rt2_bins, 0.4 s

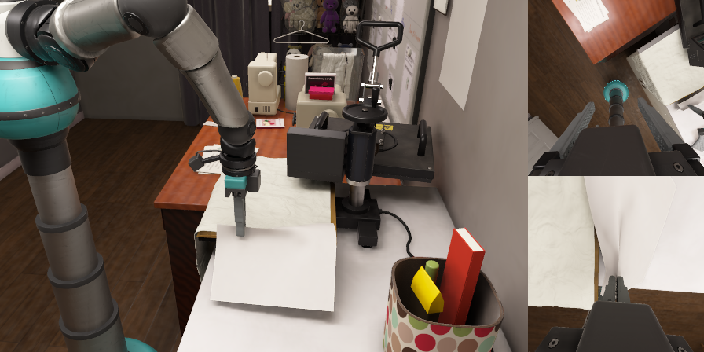R 114 -469 1060, 0 1 -100, -90 -43 -1, 2. L 338 -27 1409, 0 0 -100, 0 -100 0, 80. Camera -480 -925 1583, 73 49 -47, 55 -84 -1

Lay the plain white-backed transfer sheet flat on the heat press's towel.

0 176 170 127 133 130 128 239 128 128 128 128 128 128 0
